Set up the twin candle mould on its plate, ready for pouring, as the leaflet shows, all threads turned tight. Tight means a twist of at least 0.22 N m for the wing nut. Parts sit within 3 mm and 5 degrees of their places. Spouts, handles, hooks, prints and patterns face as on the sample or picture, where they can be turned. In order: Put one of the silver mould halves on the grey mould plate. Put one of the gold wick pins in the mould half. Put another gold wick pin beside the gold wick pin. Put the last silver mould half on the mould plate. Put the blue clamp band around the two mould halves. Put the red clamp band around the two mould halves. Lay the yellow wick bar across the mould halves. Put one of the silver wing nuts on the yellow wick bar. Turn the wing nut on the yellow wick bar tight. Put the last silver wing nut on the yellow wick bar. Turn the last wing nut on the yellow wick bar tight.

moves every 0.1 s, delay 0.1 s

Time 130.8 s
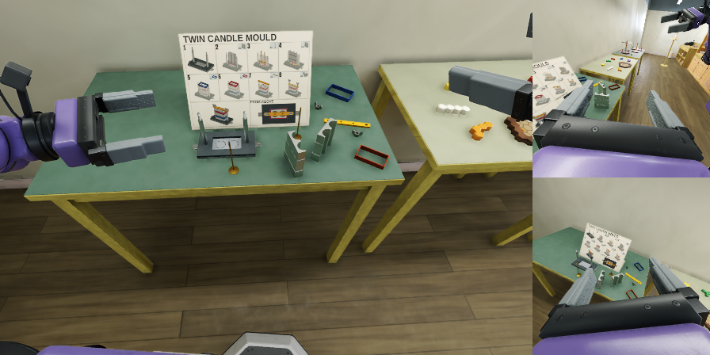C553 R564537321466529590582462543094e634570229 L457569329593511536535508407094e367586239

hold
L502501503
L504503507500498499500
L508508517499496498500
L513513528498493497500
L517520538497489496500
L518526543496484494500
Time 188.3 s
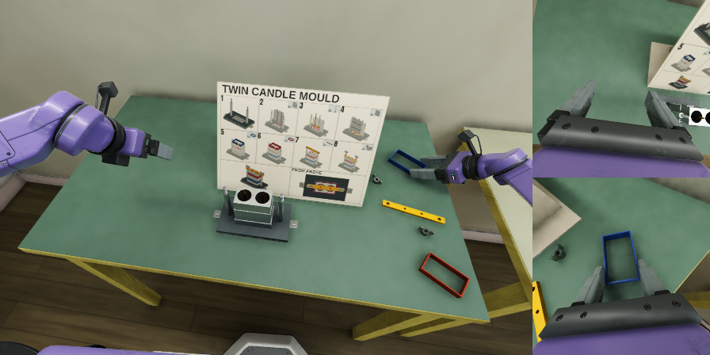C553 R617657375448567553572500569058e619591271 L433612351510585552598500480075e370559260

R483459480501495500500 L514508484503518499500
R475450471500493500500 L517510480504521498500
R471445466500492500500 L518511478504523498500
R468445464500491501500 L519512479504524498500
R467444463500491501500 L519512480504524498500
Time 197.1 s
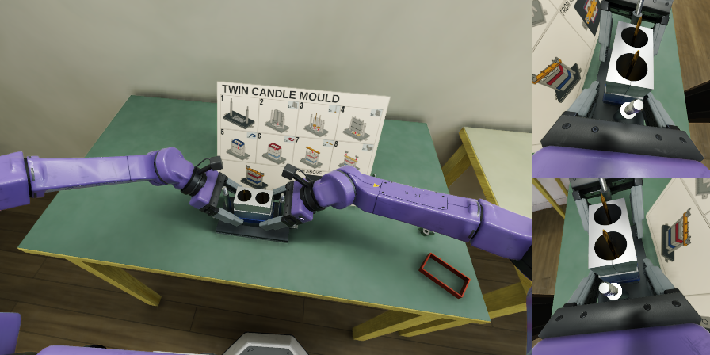C553 R499648331427567511514500599074e610593282 L485648333575566489485500401074e389570292

R507492500 L495494502
R517484498 L491488502
R527477496 L489481501
R540473493500501500500 L488476501
R549473490500502500503 L489473500
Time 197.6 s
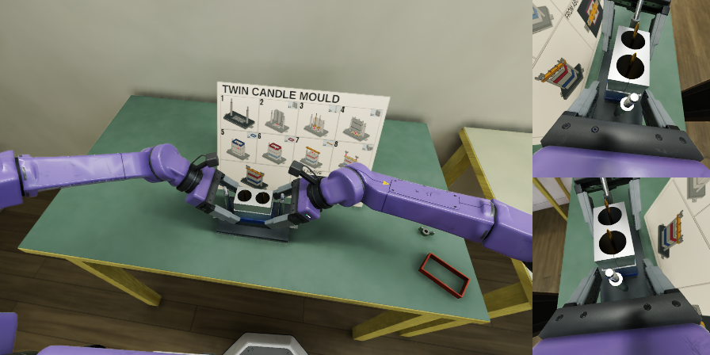C553 R503645331427567511514500599074e614591279 L483645334575566489486500401074e387568290

R557479485499504499500 L490472501
R562485481499506497500 L491473501
R565492476499509496500 L492475501
R566496473499511495500 L493479501
R567500472498512495500 L494484501
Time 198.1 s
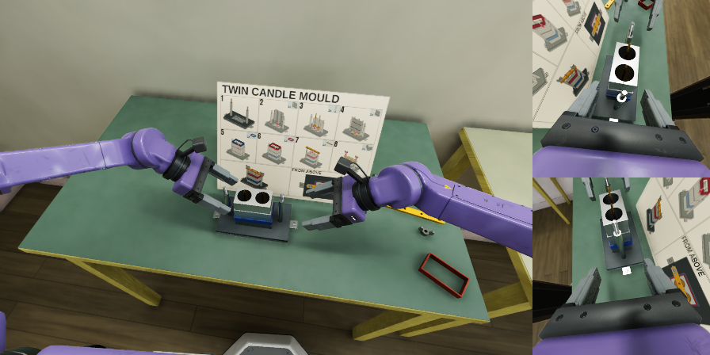C553 R527635325429569516521500598077e628583261 L478633334575566489486500401074e383564285

R567501472498512495500 L496490500
R567504472497512495500 L498495500
R567506471497512495500
R568508471497512495500
R568509471497511495500e492478438
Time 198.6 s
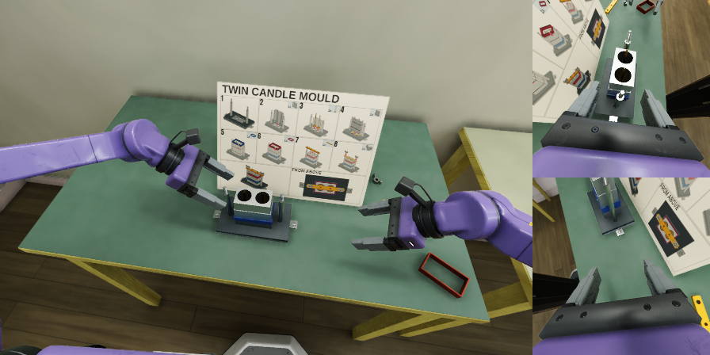C553 R555636313438574526538500592077e634574231 L477629335575566489486500401074e382563283

R568511471497511495500 L500500500
R568512472497512495500
R567514472497512495500
R567516472497512495500e484484462
R565517472497511495500
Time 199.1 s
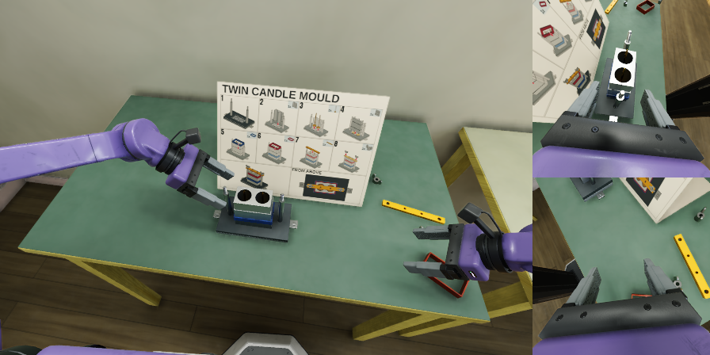C553 R583640301448579533553500585077e630566207 L477629335575566489485500401074e382563284

R561517474497511496500
R552515477497510496500
R543512482497508497500
R530509487498506498500
R520506491
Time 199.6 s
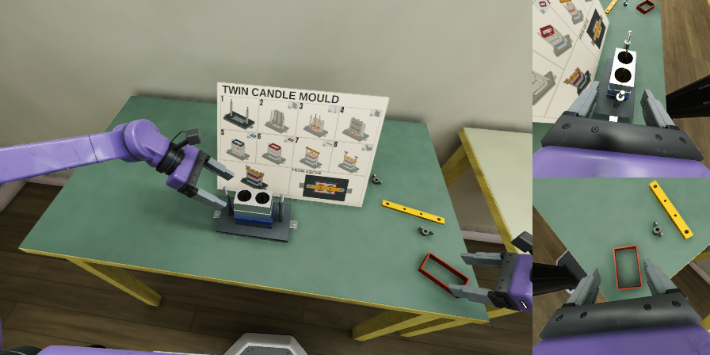C553 R607646291458583537566500576077e624563196 L477629335575566489486500401074e382563284

R510504495499502499500
hold
R501500500
hold
hold
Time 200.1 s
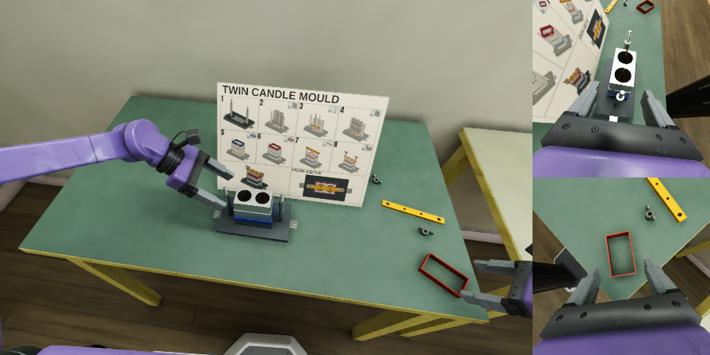C553 R613648288460584537568500573077e623562195 L477629335575566489486500401074e382563284

R500500500
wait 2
R499505501
R498509502e504500508
R496515504
R496519504
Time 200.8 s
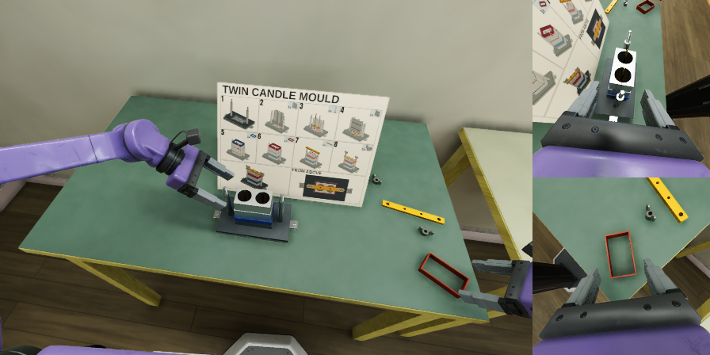C553 R612650289460584537568500573077e624563196 L477629335575566489486500401074e382563284

R496520504
R497518503
R497514502
R498510501
R499506500
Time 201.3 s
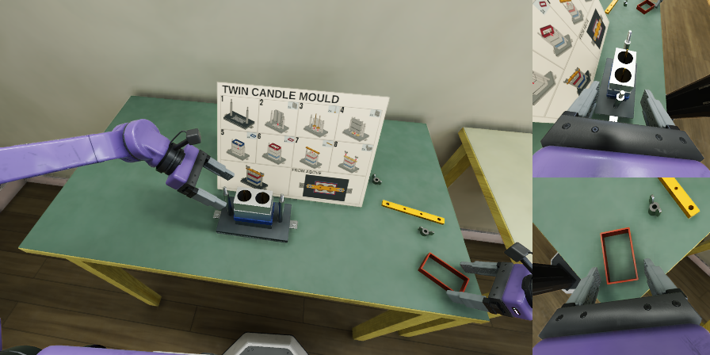C553 R611657290460584537568500573077e627565200 L477629335575566489486500401074e382563284

hold
hold
R500500500500500500460
R500500500500500500460
R500500500500500500460
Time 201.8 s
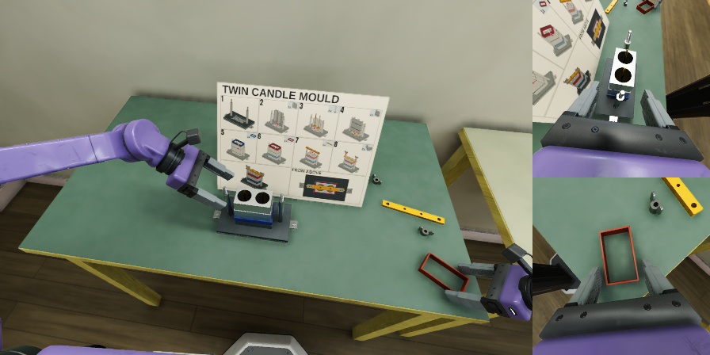C553 R611658290460584537568500573057e627565201 L477629335575566489486500401074e382563284

R500500500500500500490
R500500500500500500490
R500500500500500500490
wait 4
R497495500
R493489502500499500500
R481481506500497500500
R468475512500495500500
R454472517500493500500e504495510
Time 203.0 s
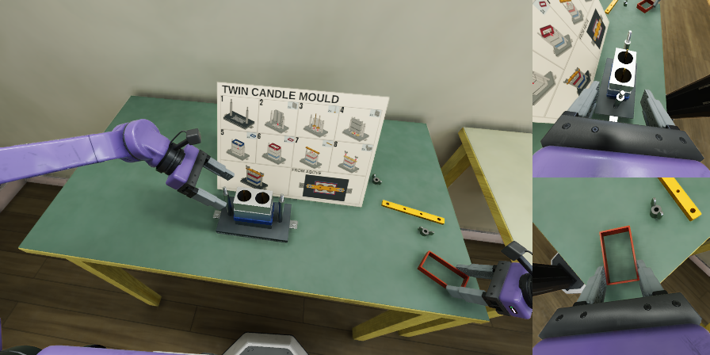C553 R609656291460584536567500574054e626564200 L477629335575566489485500401074e382563284

R445471520500492500500e507497516
R440472522500491501500
R439472522501491501500
R439472522501491501500
R439472522501491500500
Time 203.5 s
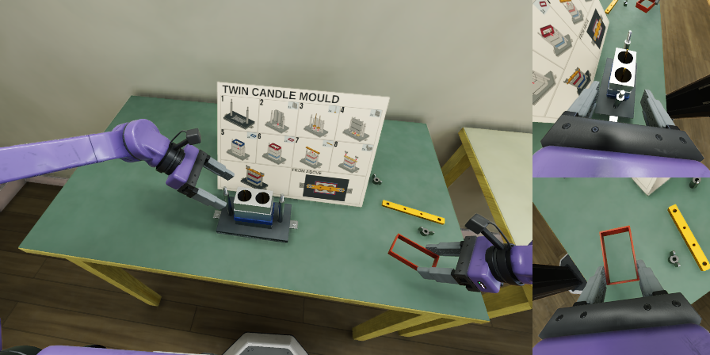C553 R587644299456584531559500581054e630564207 L477629335575566489486500401074e382563284

R439471522500491500500
R439471522500491500500
R440470523500491501500
R440470522501491501500
R440469522501491501500
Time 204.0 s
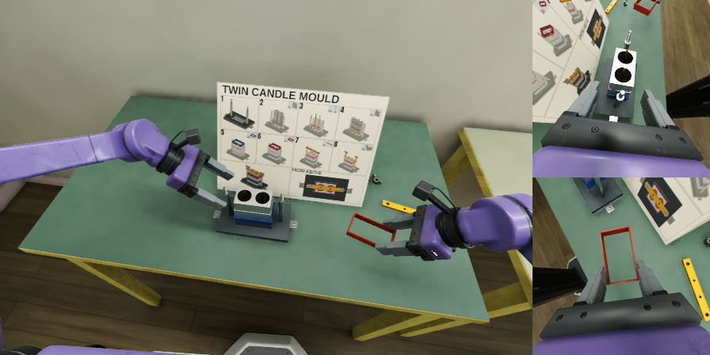C553 R562632308453584525547500588054e634571226 L477629335575566489486500401074e382563284

R440469521501491500500e491517569
R440469522500491500500
R440470521500491501500
R440470522500491501500
R441472521501491501500
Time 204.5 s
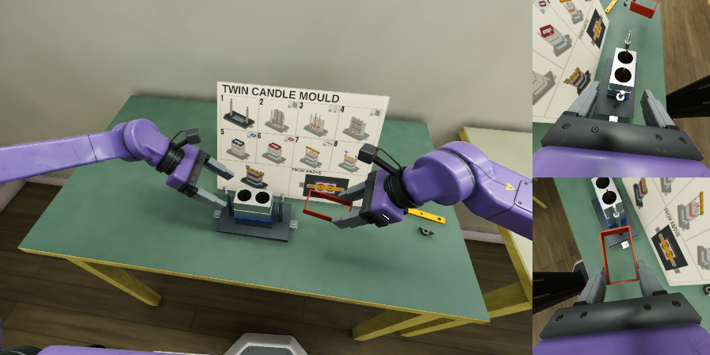C553 R537619318450584519535500594054e630577256 L477629335575566489486500401074e382563283

R442479521501491500500
R444489520501491500500
R447502519500492501500
R452511517500492501500e462510538
R461520514501493501500
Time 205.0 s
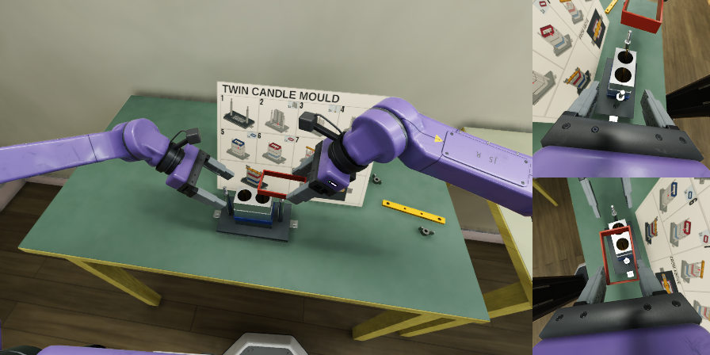C553 R512612326448584512523500597054e615577281 L477629335575566489486500401074e382563283

R470522511501494501500
R479519508
R487514505500498500500
R494508503500499500500
R498503501
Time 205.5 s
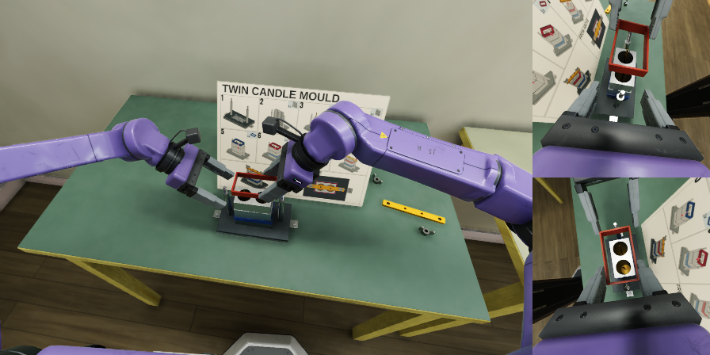C553 R499619331446584508515500599054e604581290 L477628335575566489486500401074e382563283

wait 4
R500500500
hold
hold
R500502500 L501500500500500500495
R500505500498500501500 L502500500
R500511501496500501500 L504500499
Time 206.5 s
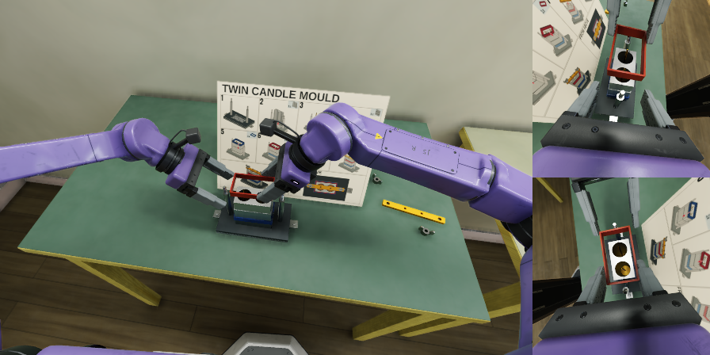C553 R499620332446584508515500599054e603582291 L477628335575566489486500401074e382563283

R500515501494500501500 L505500499
R500517501494500501500 L507501499
R500516501494500501500 L507501499
R500513501 L507501499
R501510501 L506500498
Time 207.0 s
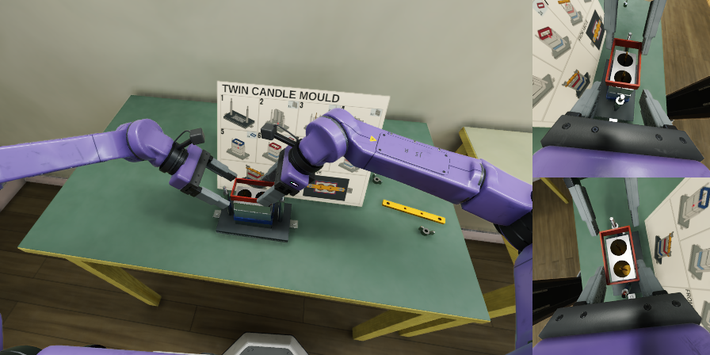C553 R499626332445584502515508599054e602585291 L479629334575566489485500401069e383563285

R500505499 L506500498
R500502498 L507501498
R500500497 L507501499
R500500496 L507501499
L506500499
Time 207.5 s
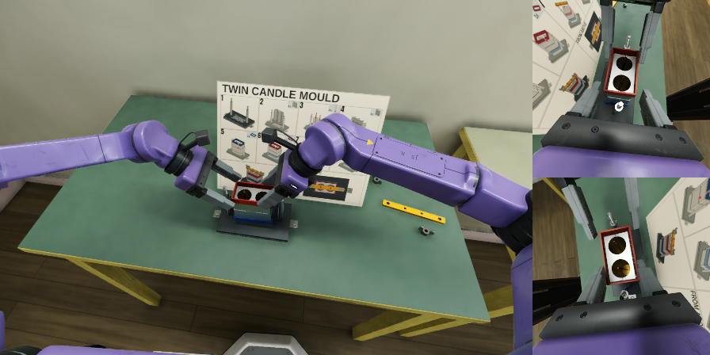C553 R499629332445584500515509598054e602586291 L482629334575566489485500401069e384563286

R499501498 L506501499
R499502498502500500500 L506501499
R499504499504500500500 L506501498
R500505499506500499500 L505500499
R500505500507500499500 L504500499e502497502
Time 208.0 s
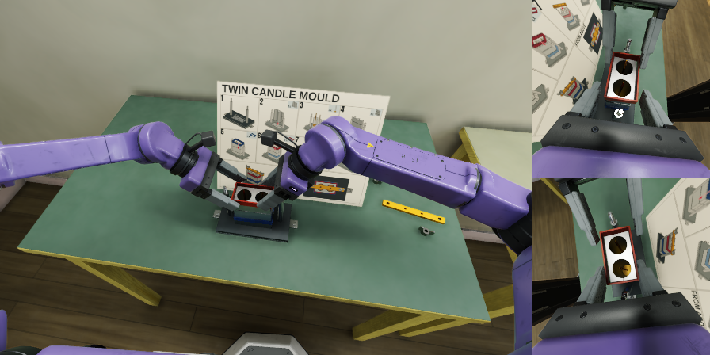C553 R499629331445584503515507599054e603586290 L484630333575566489485500401069e385563287

Le502497502
hold
hold
hold
L500499500500500500460
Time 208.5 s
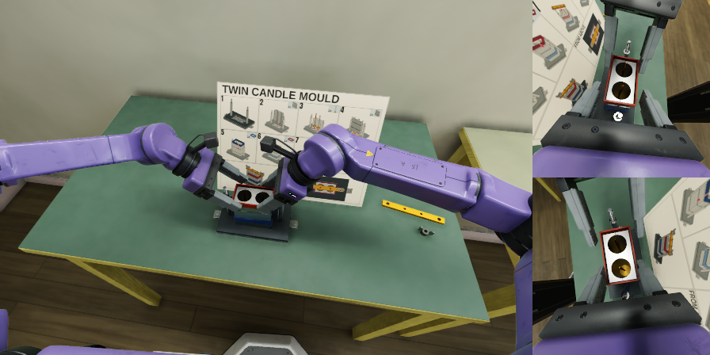C553 R499631332446584508515501599054e603586290 L485630333575566489485500401069e386562288

L500499499500500500460
L500499500500500500460
L500499500500500500490
L500500500500500500490
R500502500 L500501500500500500490
R500504500 L500503500
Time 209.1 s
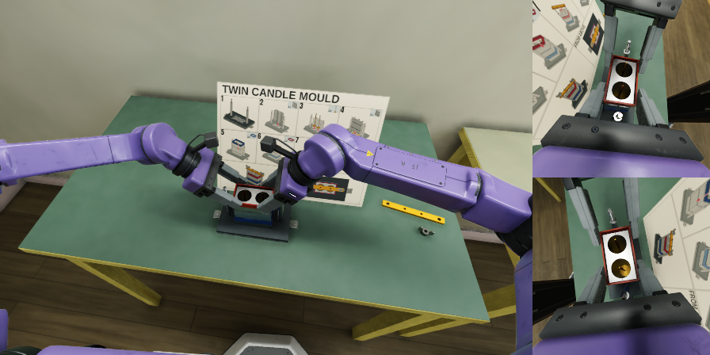C553 R499631332446584508515501599054e603587290 L485630333575566489485500401054e386562288

R500508500 L500507500
R500511500 L500511500
R500513500 L500513499
R500516500 L500516500
R500516500 L500516500500500500500
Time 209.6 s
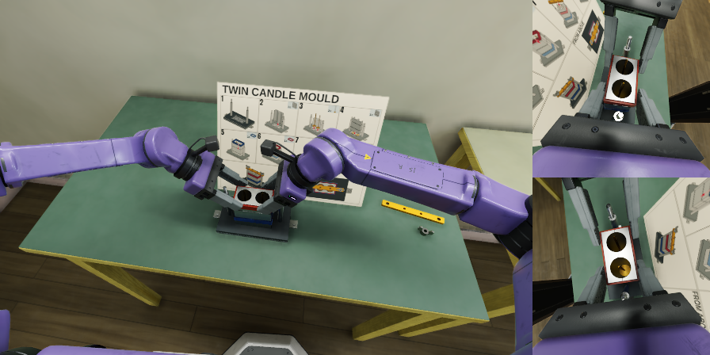C553 R499633332446584508515500599054e603588290 L485633334575566489485500401054e386563289

R500515500 L500515500
R500512500 L500512500
R500510500 L500510500
hold
hold
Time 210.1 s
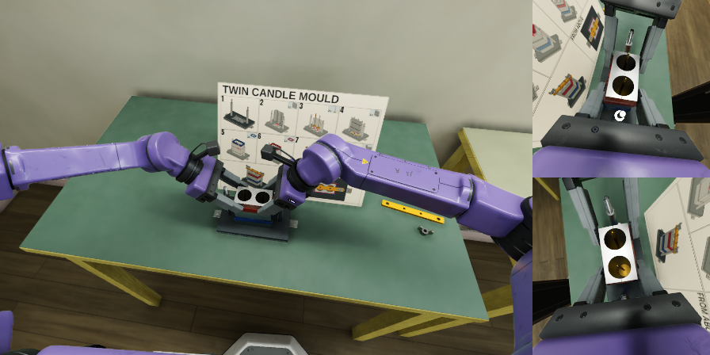C553 R499637332446584508515500599054e603589290 L485636334575565489485500401054e387566291

hold
R500506500 L500506500
R500502500500500499520 L500502500500500501520
R500501500 L500501500
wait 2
L499498498
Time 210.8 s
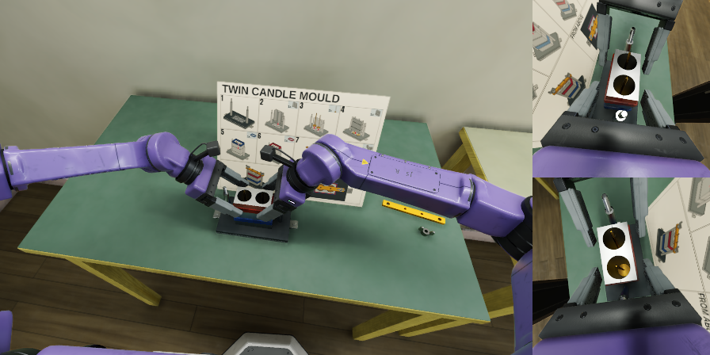C553 R499637331447584508515500599074e603588289 L485636333575566489485500401074e387565289

R503496499 L497496500
R507492500e506500496 L493492501
R516484498 L485485503
R526478496 L475478503
R540473495 L464473506500499500500e483490477
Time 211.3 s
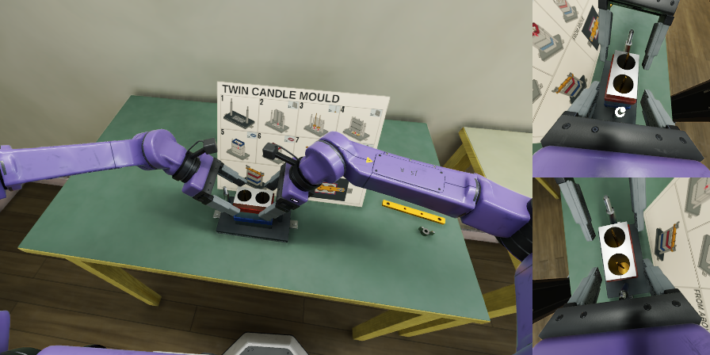C553 R501634331447584508515500599074e605588288 L483634333575566489485500401074e385564287

R550475494500500500468 L458473508500497500500e481493474
R558482497500501499500 L459477512500493501500
R564491500499502499500 L464483516500488502500
R568499504499504498500 L470489519500483504500
R571505506499505498500 L474492521500479504500
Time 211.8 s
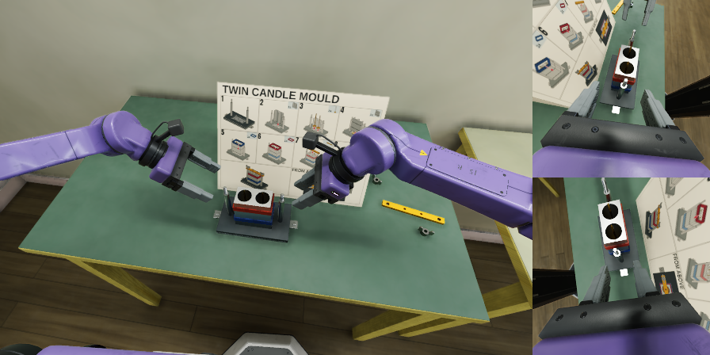C553 R521626330447584509516499599042e619582276 L468624338575566495492500400074e378562277

R572509507499505497500 L476493522499477505500
R572513507499505497500e520498461 L477494523499476504500
R570515507499505497500e516498465 L477494523499476504500
R570518507499505498500 L476495523499476504500
R569519507499505498500 L476494523499476505500
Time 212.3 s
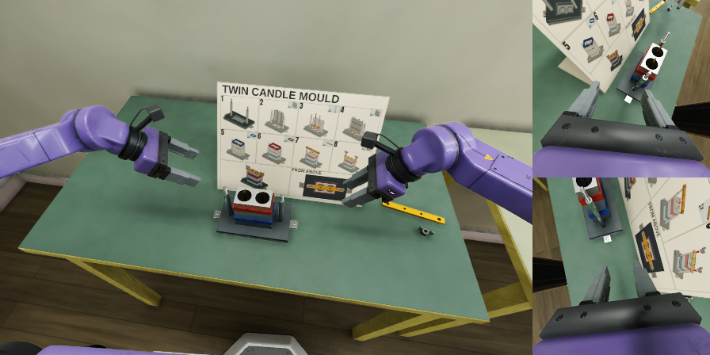C553 R550629332450586512523500597042e629580259 L457621347569571517524500403074e374561270

R569522507499505497500 L476494522498476505500
R568524506500505497500 L476494521498476504500
R567526506500505497500 L475494521498475504500
R565526506500505497500 L475495521498475504500
R560525506499505497500 L475494521497476504500e503485500
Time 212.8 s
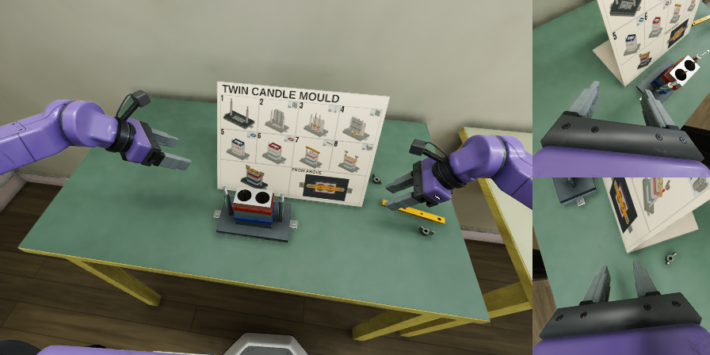C553 R579638335454588515530500595042e632578249 L447618356555575537556500417074e372560266

R552523505499504498500 L475494521497476503500
R543520504499504498500 L475494521496476503500
R530514503 L475494520496475503500
R519509502500502499500 L474494519496476503500
R510504501 L474493519497476502500
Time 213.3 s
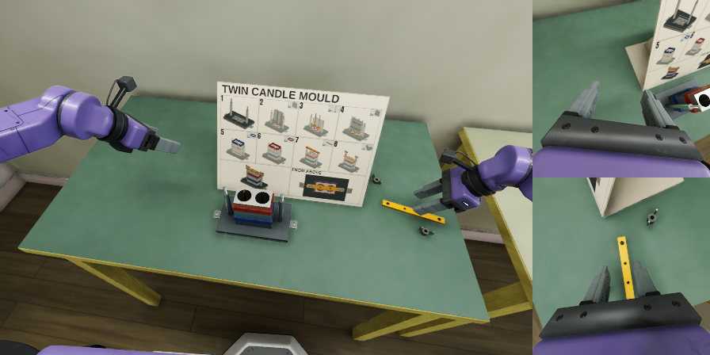C553 R600647337457589516536500593042e632578247 L437616365536580549581500442074e374554268

L474494519497476502500
L476494518496477502500
L477494517496478502500
L480495514497481501500
L484496512498484501500
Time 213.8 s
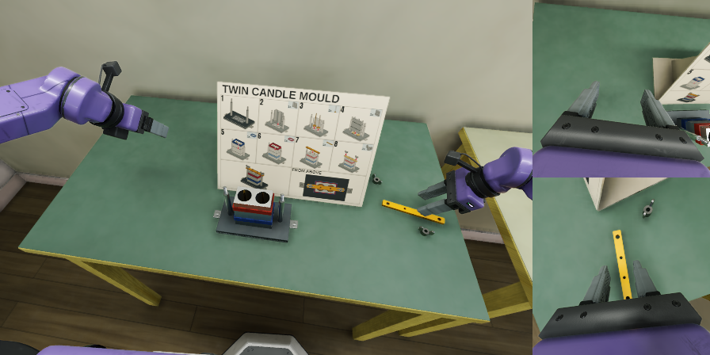C553 R603648337458589517537500593042e633579247 L426613372516583553596500472074e379548271

L489498508498489501500
L492498505498493501500
L496499502
hold
hold
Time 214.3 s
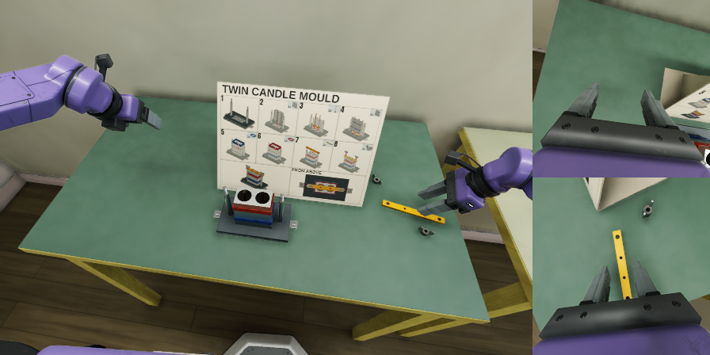C553 R603648337458589517537500593042e632579247 L421612376506585552599500488074e381545274

hold
R498504500
R497509501
R496515502
R496519502
R496520501
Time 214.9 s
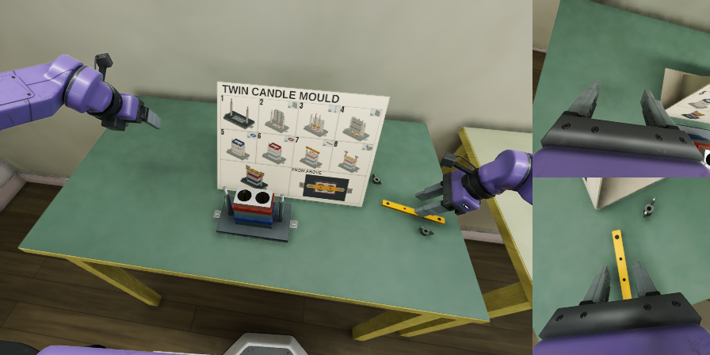C553 R602651338458589517537500593042e632579248 L421612376506585552599500488074e381545274

R497519501
R497514501
R498510501
hold
hold
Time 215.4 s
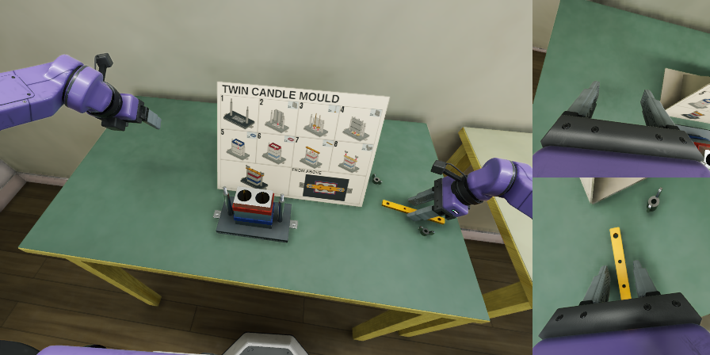C553 R601658338458589517536500593042e631581250 L421612376506585552599500488074e381545274

hold
R500500500500500500460
R500500500500500500460
R500500500500500500473
hold
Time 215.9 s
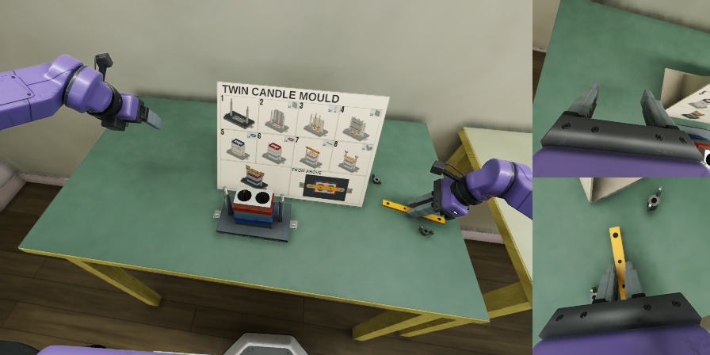C553 R601658338458589517537500593017e631581250 L421612376506585552599500488074e381545274

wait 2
R498494499
R496486499
R488470499500499500500
R480457499500498500500
R469448499500497500500e501493497
R461447498500496500500
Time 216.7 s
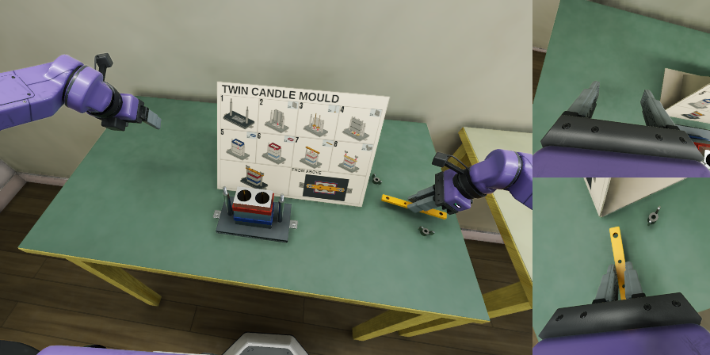C553 R596648338458589516535500593017e632579249 L421612376506585552599500488074e381545274

R453453497500496500500
R447460497500496500500
R440469496499496500500
R435475496500496501500
R432480496500496501500
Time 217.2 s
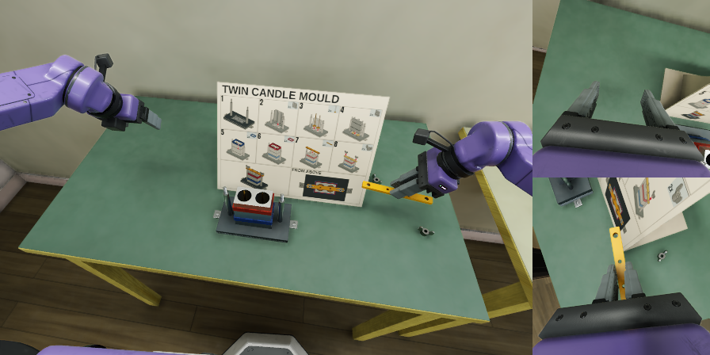C553 R576631337457589514530500595017e632577251 L421612376506585552599500488074e381545274

R431482496500496501500
R430483496500496500500e485506535
R430483496500496500500e482505538
R430483496500496500500
R430483496
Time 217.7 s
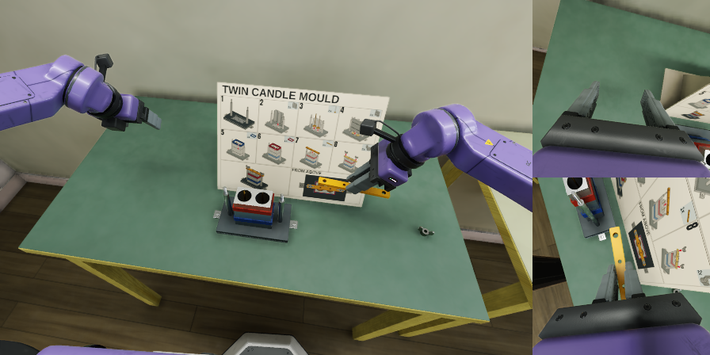C553 R547624335456589511525500597017e626578264 L421612376506585552599500488074e381544274

R430483496500497501500
R430483497501497501500
R431486496500496501500
R432489497501496500500e457500541
R434496496500496500500
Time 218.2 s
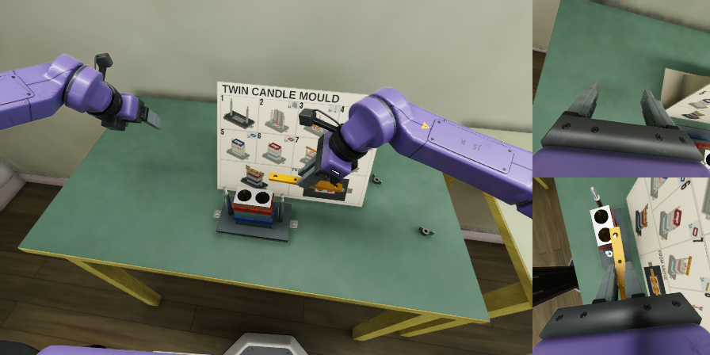C553 R520617334456589509521500598017e614577282 L421612376506585552599500488074e381544274

R439501497
R448508497500497501500
R459511498
R471511498500498501500
R482508499
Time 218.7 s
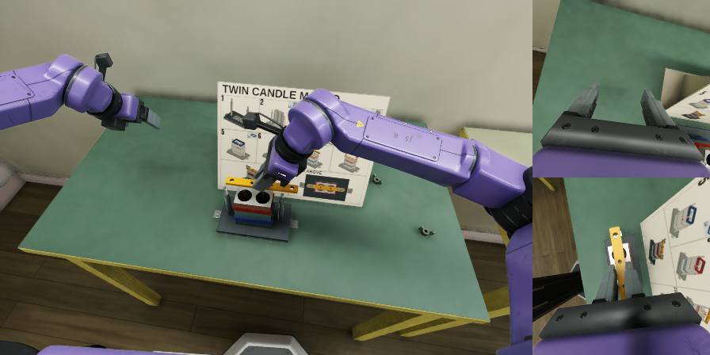C553 R494618333455589507516500599017e597578295 L421612376506585552599500488074e382544274

R491505499
hold
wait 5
R500500500
R500501500
R500503501
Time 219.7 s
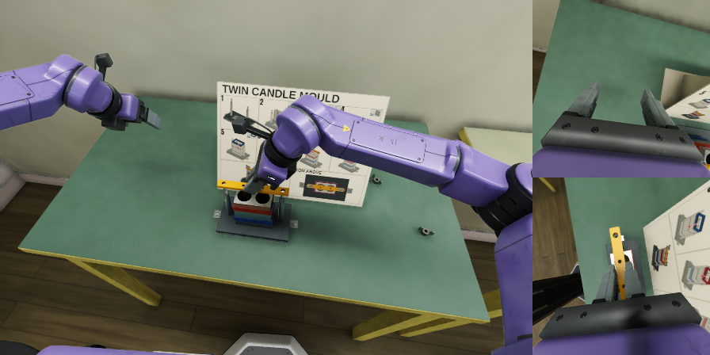C553 R491620332455589507515500599017e593579297 L421612376506585552599500488074e382545274

R500505500
R500507500
R500507500
R500507500
R501507500
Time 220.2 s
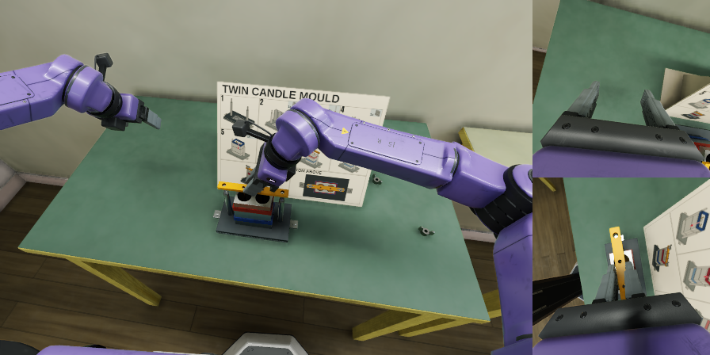C553 R491622333455589506515500599017e593580297 L421612376506585552599500488074e382545274

R501507500
R501508500
R500507500
R500507500
R500507500
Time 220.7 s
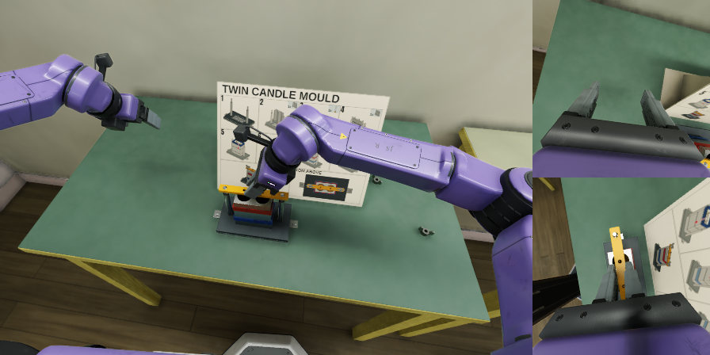C553 R491626333455589507515500599017e593582297 L421612376506585552599500488074e381545274

R500507500
R500507500
R500505500
hold
hold
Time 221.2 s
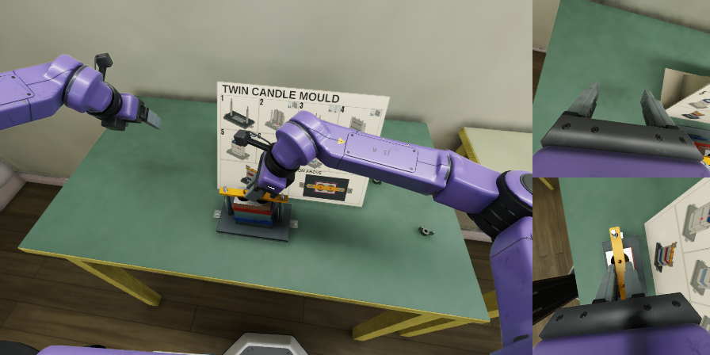C553 R491629333455589507515500599017e593583297 L421612376506585552599500488074e381545274

hold
R500500500501500500513
hold
hold
hold
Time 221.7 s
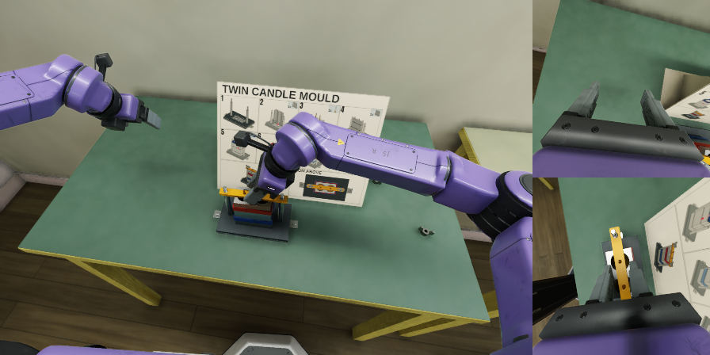C553 R491629333455589507515500599030e593583297 L421612376506585552599500488074e381545274

R501499499
R502495499
R504488499
R511478499499500499500
R521471498499501498512
R537471497499503496500
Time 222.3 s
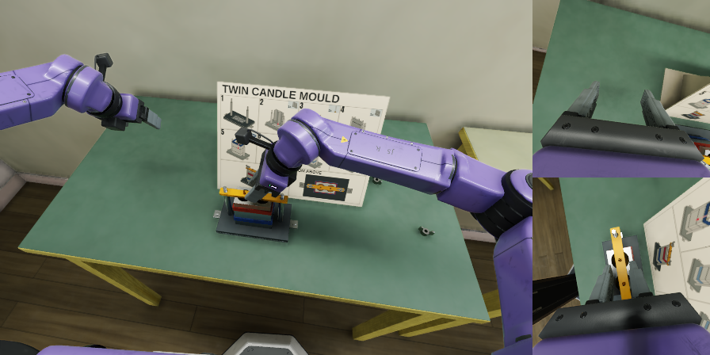C553 R492626333455589507515500599030e594582296 L421612376506585552599500488074e382545274

R551478496499505494500e532484482
R561488494498506492500e537488476
R566499494498506492500
R568509494498506492500
R569518494498506492500
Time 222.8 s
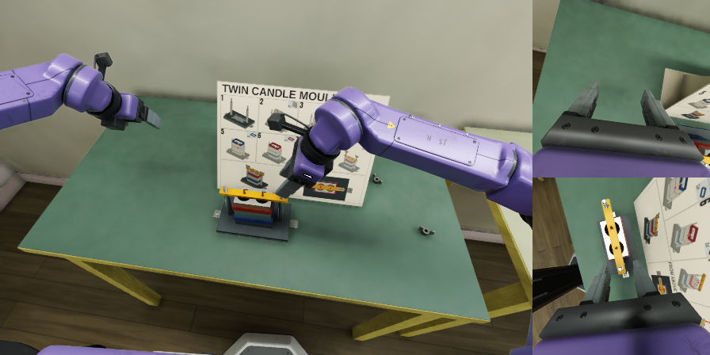C553 R512617331463592508521500598042e607575289 L421612376506585552599500488074e381545274

R569523494497506491500
R570524493497506491500
R570525493497506491500
R570525493497506492500
R570525493497506492500e522503461
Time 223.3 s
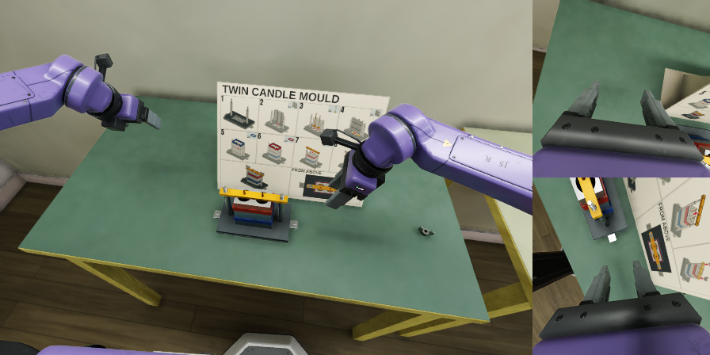C553 R541626328474596508530500595042e622574273 L421612376506585552599500488074e381545274

R570524494497506492500
R569525494497506491500
R569525494497506491500
R568525493496506492500
R568525493496506492500
